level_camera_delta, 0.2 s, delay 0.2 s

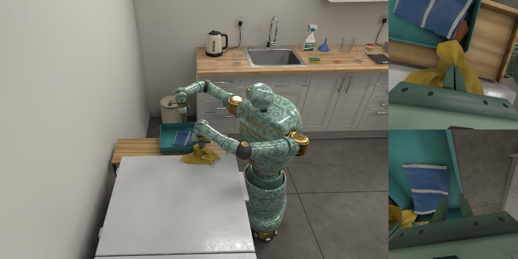R -77 1112 1539, 12 99 0, -3 1 100, 28. L 28 1146 1295, -1 96 28, 100 0 2, 2. Base. Camera 1238, -1 61 79, 100 1 0

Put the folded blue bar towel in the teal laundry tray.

R487498519501500500503 L500500500500500500502 B500500500
